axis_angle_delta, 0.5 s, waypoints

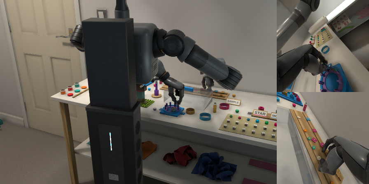R 551 -340 36, 0 1 -100, 93 38 0, 11, tips 17 27 107, 26 65 109, 6 44 74, -13 40 66. L 263 -211 72, -1 -14 -99, 5 99 -14, 0, tips 17 -36 124, 24 -55 125, 6 -45 63, -14 -43 56. Base. Camera -1179 -463 725, 88 29 -38, 30 -95 -3

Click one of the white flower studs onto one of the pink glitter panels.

right position: -0.2 0.1 -2.0; thumb: 0.0 0.0 0.0; index: 0.0 0.0 0.0; middle: 0.0 0.0 0.0; ring: 0.0 0.0 0.0
left position: 0.0 0.0 -0.5; rotation: -0.43 0.30 -0.85 9.2; thumb: 0.3 -1.1 -0.3; index: -0.1 1.0 -0.4; middle: 0.0 0.0 0.0; ring: 0.0 0.1 0.1
base: 0.0 0.0 0.0
